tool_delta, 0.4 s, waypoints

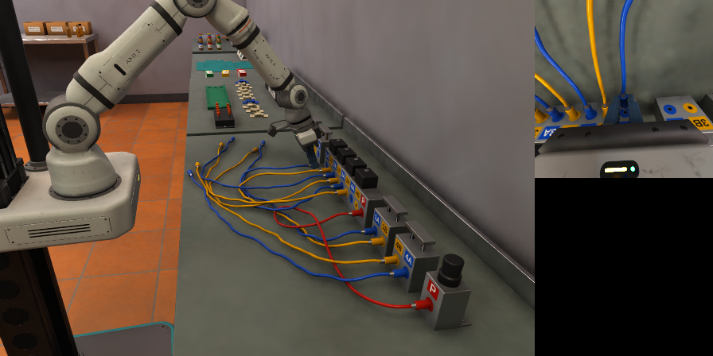R 146 482 1098, 33 94 5, -16 1 99, 13. Base. Camera 1377, 0 44 90, 100 -1 0

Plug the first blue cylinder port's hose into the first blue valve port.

R481500507500500500487 B500500500
